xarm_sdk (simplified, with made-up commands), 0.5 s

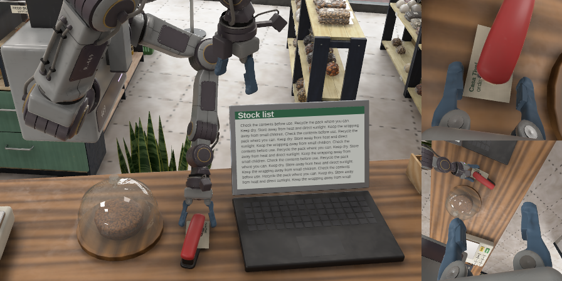R 354 -115 511, 0 10 -99, 69 -72 -7, 72. L 264 3 24, 2 -67 -74, -100 -2 0, 69. Base. Camera 359 -947 922, -5 83 -55, 100 6 0
right.set_servo_cartesian([353.6, -114.7, 511.2, -175.8, -4.3, 43.4])
right.set_gripper_position(850)
left.set_servo_cartesian([264.4, 2.7, 24.3, -179.8, -42.1, -88.7])
left.set_gripper_position(814)
base.move(0.0, 0.0, 0.0)

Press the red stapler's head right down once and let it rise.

right.set_servo_cartesian([353.6, -114.6, 511.3, -175.8, -4.3, 43.4])
left.set_servo_cartesian([264.9, 5.9, 79.4, -179.5, -47.6, -86.9])
base.move(-0.1, 0.0, 0.0)
